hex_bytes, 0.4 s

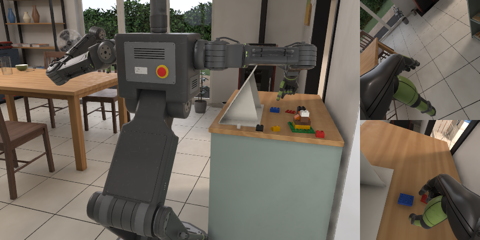R 527 364 1496, -26 95 15, 60 3 80, 32, tips 15 14 124, 15 79 126, 6 44 74, -10 40 66, -22 39 60. L -368 238 1633, 0 100 0, -35 0 -94, 96, tips 15 12 123, 21 -106 124, 4 -106 125, -13 -107 122, -28 -104 102. Base. Camera 1265, 0 31 95, 100 0 0

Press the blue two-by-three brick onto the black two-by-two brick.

88A93D9958A68875C0AA68008008008008008008008008008008008008008008008007FB802800800800000800800800800800800800800800800800800800800800800800800
